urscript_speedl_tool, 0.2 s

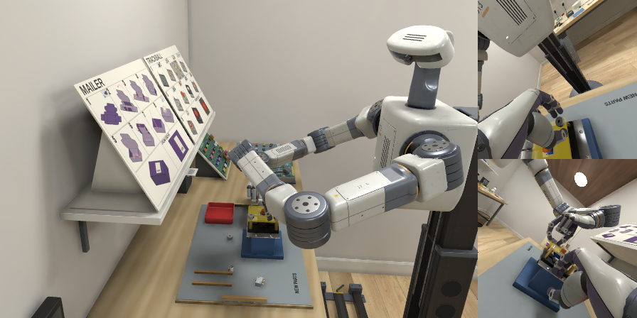R 94 644 1182, -3 81 -59, -3 -59 -81, 28, tips 15 25 124, 24 67 126, 6 70 126, -10 40 66, -22 39 59. L 128 586 1056, 0 100 0, -98 0 -22, 28, tips 15 -25 125, 24 -68 125, 6 -68 125, -10 -40 66, -21 -39 60. Base. Camera 1579, 1 36 93, 100 -2 0

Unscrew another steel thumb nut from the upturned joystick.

speedl(in_tool([0.000, 0.000, 0.000, 0.00, 0.00, 0.00]), a=5) # right
rq_move(220) # right
set_thumb([0.000, 0.000, 0.000]) # right
set_index([0.001, 0.008, -0.004]) # right
set_middle([-0.002, -0.001, -0.005]) # right
set_ring([0.000, 0.000, 0.000]) # right
set_little([0.000, 0.000, 0.000]) # right
speedl(in_tool([0.000, 0.000, 0.000, 0.00, 0.00, 0.00]), a=5) # left
rq_move(181) # left
set_thumb([0.000, 0.000, 0.000]) # left
set_index([0.000, 0.000, 0.000]) # left
set_middle([0.000, 0.000, 0.000]) # left
set_ring([0.000, 0.000, 0.000]) # left
set_little([0.000, 0.000, 0.000]) # left
set_base([0.000, 0.000, 0.00])
